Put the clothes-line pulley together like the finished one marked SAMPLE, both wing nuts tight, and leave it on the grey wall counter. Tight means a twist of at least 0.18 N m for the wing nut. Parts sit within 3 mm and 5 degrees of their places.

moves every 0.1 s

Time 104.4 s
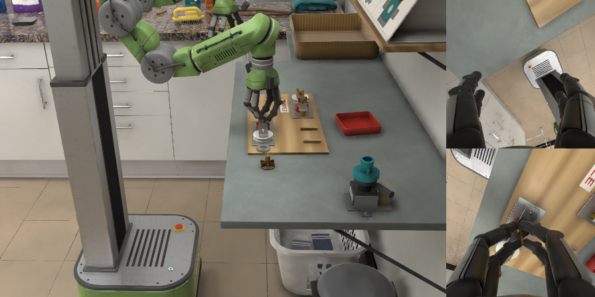C529 R524666605500600499593500536000t518491646i518505645m482510647r482496646e452628616 L499638702500600498444498417126t518574647i518426647m482426647r482574647e428603718

R499499500501559500500
R499500500500559500500
R499500500500559500500
R499499500500559500500
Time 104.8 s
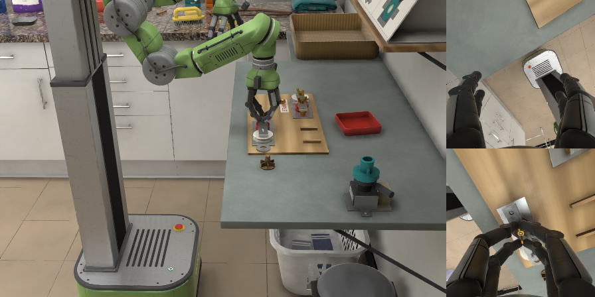C529 R524666605500600499586500449000t518491646i518505645m482510647r482496646e453629616 L499638702500600498444498417126t518574647i518426647m482426647r482574647e428603718

R498499499500559500500
R498500500500555500500
R499499500500534500500
R499499500500512500500
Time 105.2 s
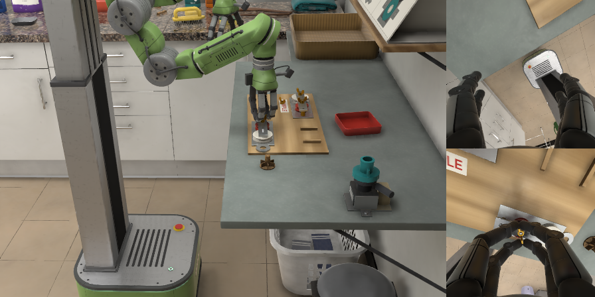C529 R524666605499600500529500404000t518491646i518505645m482510647r482496646e453630615 L499638702500600498444498417126t518574647i518426647m482426647r482574647e428603718

hold
hold
R499499500500498499500t500503499i500496498m500492497r500505497
R499499500500496500500t500501499i500499499m500497499r500502499
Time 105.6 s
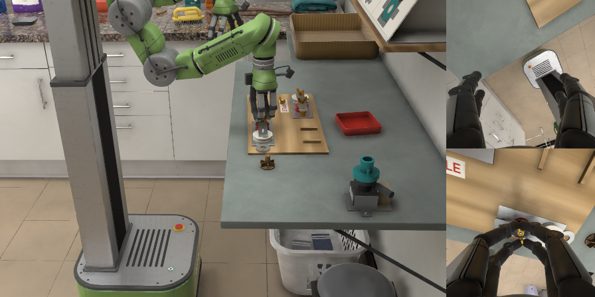C529 R524666605500600500528500404000t518491646i518505645m482510647r482496646e453630615 L499638702500600498444498417126t518574647i518426647m482426647r482574647e428603718

R499500500500494500500t500499500i500501500m500501500r500499500
R499500500500493500500t500499500i500501500m500502500
R498499500500491500500t500498500i500502500m500503500r500499500
R499499500500487500500t500497500i500502500m500503500r500499500
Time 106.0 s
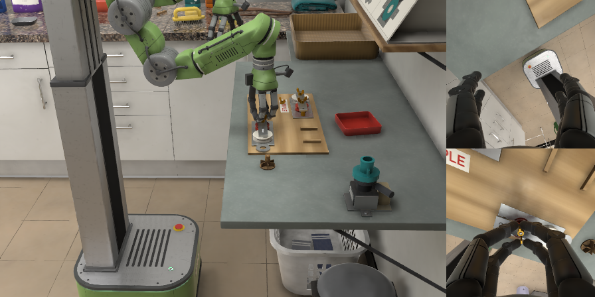C529 R524666605499600499538500408002t518489646i518507646m482512647r482493647e453630615 L499638702500600498444498417126t518574647i518426647m482426647r482574647e428603718

R499500500500479500500t500494500i500507500m500506500r500493499
R499500500500470500500t500492500i500512500m500507500r500486499
R499499500500459500500t500495500i500513500r500486499
R499499500500450500500i500507501r500492501
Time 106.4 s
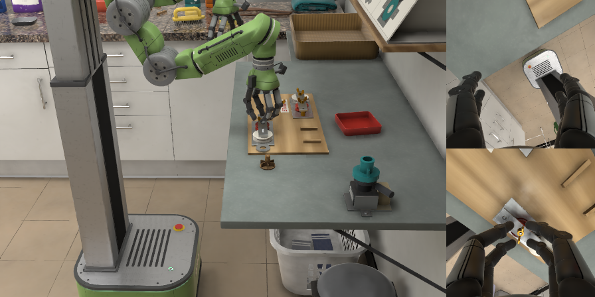C529 R524666605499600499575500434021t518481646i518518646m482519647r482481646e453630615 L499638702500600498444498417126t518574647i518426647m482426647r482574647e428603718

R499499500500447500500i500502501r500499501
R499499501500447500500
R499499501500447500500t500499500i500499500
R499500500500447500500
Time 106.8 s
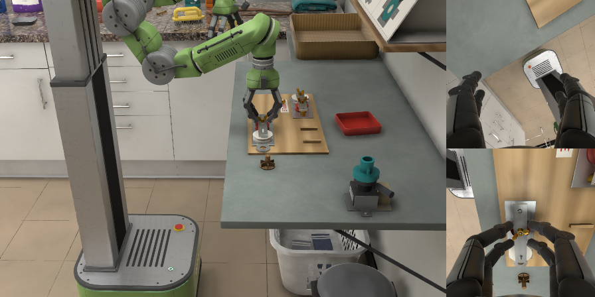C529 R524666605500600499600500509023t518481646i518520647m482520647r482480647e452629616 L499638702500600498444498417126t518574647i518426647m482426647r482574647e428603718

R499500500500447500500
R499500500500446500500
R499499500500446500500
R498499500500447500500
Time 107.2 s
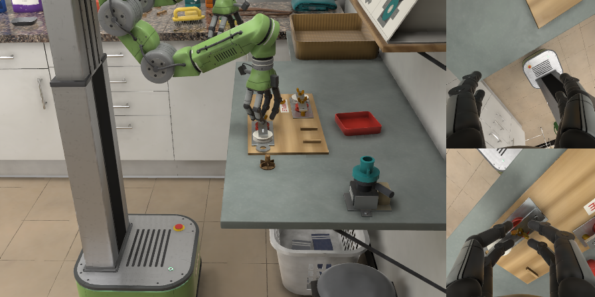C529 R524666605501600500562500579024t518480646i518520647m482520647r482480647e451628616 L499638702500600498444498417126t518574647i518426647m482426647r482574647e428603718

R499499500500447500500
R500499500500450499500
R502499501500464497500
R505499501501479494500
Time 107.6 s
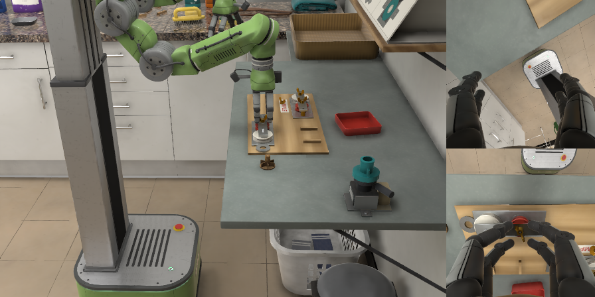C529 R525666605502600501497500600024t518480646i518520647m482520647r482480647e451626616 L499638702500600498444498417126t518574647i518426647m482426647r482574647e428603718

R506499501501488493500
R506499501501492493500
R504500501501495495500
R502499500500497497500
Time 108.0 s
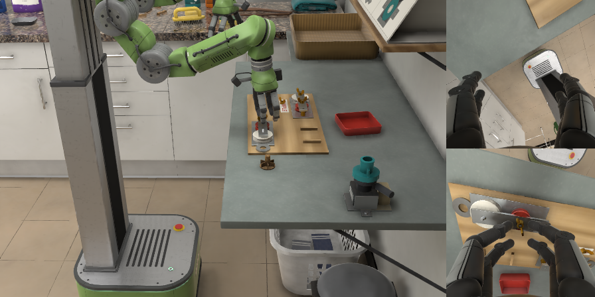C529 R528666606511599503482499598024t518480646i518520647m482520647r482480647e449628616 L499638702500600498444498417126t518574647i518426647m482426647r482574647e428603718

hold
hold
hold
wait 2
R499499500500509500500t500504501i500495500m500494500r500505500
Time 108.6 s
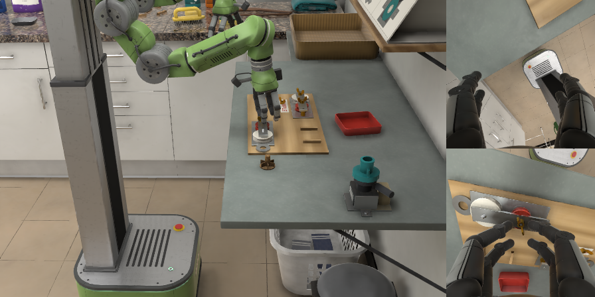C529 R528666605512599502483500599023t518480646i518520647m482520647r482480647e448628616 L499638702500600498444498417126t518574647i518426647m482426647r482574647e428603718

R499499499500519500500
R499499498500522500500t500505500i500495500m500494500r500505500
R499499497500522499500t500506500i500495500m500494500r500505500
R499499498500518500500t500506500i500495500m500494500r500505500
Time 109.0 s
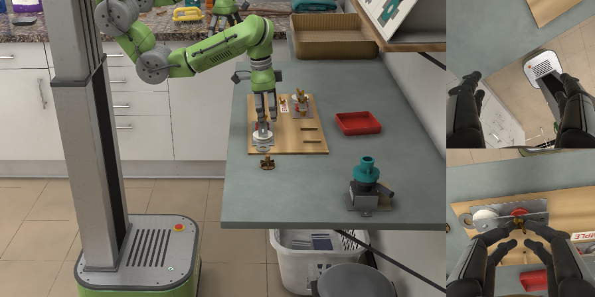C529 R528666604513599498515500599011t518487647i518514647m482512647r482487647e448629616 L499638702500600498444498417126t518574647i518426647m482426647r482574647e428603718

R499500499500515500500t500506500i500495500m500494500r500505500
R499500498500524500500t500500499i500500499m500494500r500506500
R497500496500536500500m500495500r500506500
R496500496500541500500t500503498i500498499m500498499r500503499
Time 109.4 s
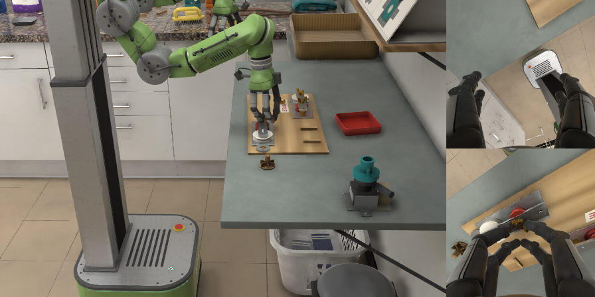C529 R528666603511599493555500584011t518487647i518513646m482506648r482492647e449629616 L499638702500600498444498417126t518574647i518426647m482426647r482574647e428603718

R495500496500542500500t500509497i500491497m500492495r500507496
R495500496500543500500t500514495i500484494m500485492r500514492
R494501497500542500500t501517493i500479491m500481489r500518490
R494501498500541500500
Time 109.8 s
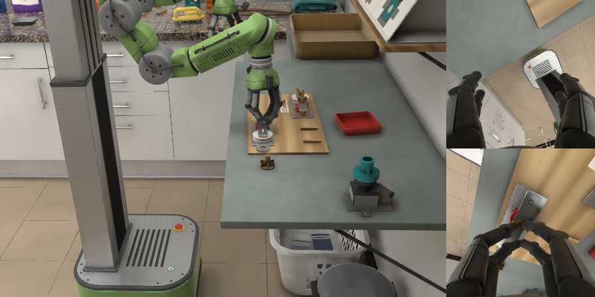C529 R525666601505599488594499534006t518490647i518511646m482505646r482494645e450629617 L499638702500600498444498417126t518574647i518426647m482426647r482574647e428603718

R494502499500540500500
R494503500500538500500
R494504500500536500500
R495504501500532501500
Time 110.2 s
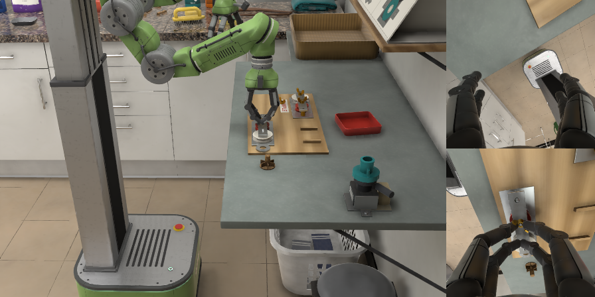C529 R523666601499599488598499479006t517489647i518511646m482504645r482494645e452629617 L499638702500600498444498417126t518574647i518426647m482426647r482574647e428603718

R495503501500528501500
R496503501500523501500
R497503500500518501500
R497503500500510501500
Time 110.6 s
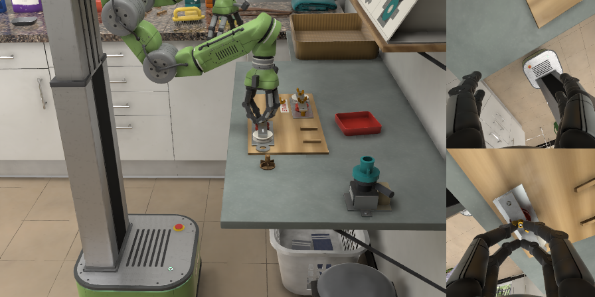C529 R522666602495599489587499450006t517489647i518511646m482504645r482494645e453628616 L499638702500600498444498417126t518574647i518426647m482426647r482574647e428603718

hold
hold
R498503499499499501500t502512495i499485494m500486494r500513494
R499502499499497501500t501504498i500495498m500495498r500505498
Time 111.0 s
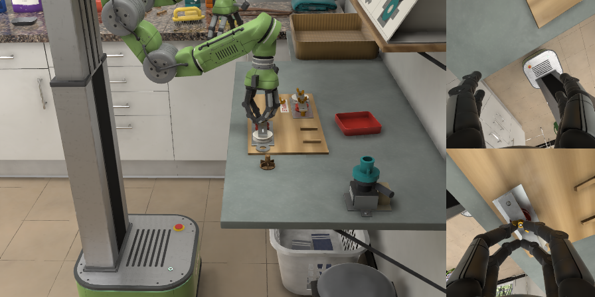C529 R522666602495599489587499451007t517489647i518511646m482505646r482494646e453628616 L499638702500600498444498417126t518574647i518426647m482426647r482574647e428603718

R499502499500496500500t500499500i500501500m500501500r500499500
R499501499500495500500t500499500r500499500
R499499499500492501500t500498500i500502500m500501499r500498500
R500497499499489501500i500503500m500502499
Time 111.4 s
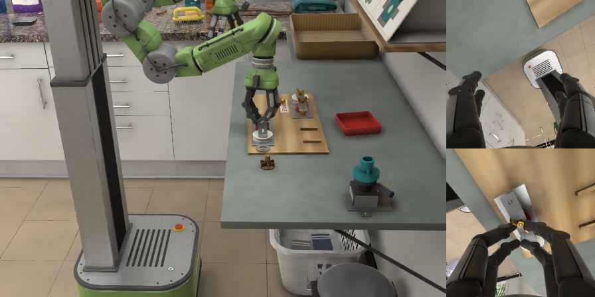C529 R522666601495599489591500460011t516486647i518514646m482507646r482491646e453628616 L499639702500600498444498417126t518574647i518426647m482426647r482574647e428603718

R500496499499487500500t501495500i500506500m500507500r500493500
R500493500500488500500t501492500i500510501m500513501r500489501
R500484500500492500500t501494499i500507500m500512501
R500477501500495500500i500503500r500493500
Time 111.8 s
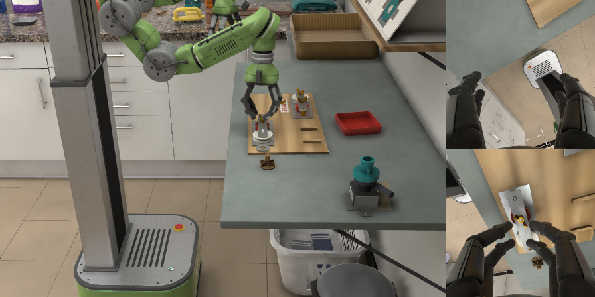C529 R523661601497599488596500474027t517479647i518522646m482518646r482482647e453627616 L499638702500600498444498417126t518574647i518426647m482426647r482574647e428603718

R502476508501484501500t501500500i500499500
R504478516502469502500t501500500r500498500
R505484521503459503500
R506489523503454503500
